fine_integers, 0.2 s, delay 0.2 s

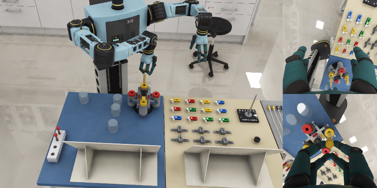R 247 89 236, 0 1 -100, -44 90 1, 14, tips 19 -15 131, 19 15 131, -19 6 130, -19 -5 130. L 303 390 305, 0 0 -100, 96 -26 0, 112, tips 19 66 131, 19 -66 131, -19 -66 131, -19 66 131. Base. Camera 1329 -541 1226, -64 35 -68, 46 89 2
24747,8932,23608,7045,-30611,-110,1373,1873,-1527,13065,1857,1466,13079,-1857,607,13004,-1857,-522,13037,30258,39041,30512,-24979,-19043,45,11170,1856,6609,13105,1857,-6609,13104,-1857,-6609,13104,-1857,6614,13101,0,0,0

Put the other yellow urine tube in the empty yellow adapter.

24924,8923,20420,7034,-30556,18,9,1873,-804,12797,1857,152,12553,-1857,-489,12441,-1857,587,12469,30255,39050,30508,-24968,-19036,45,11170,1856,6610,13104,1857,-6609,13104,-1857,-6609,13104,-1857,6614,13101,-12,-4,0
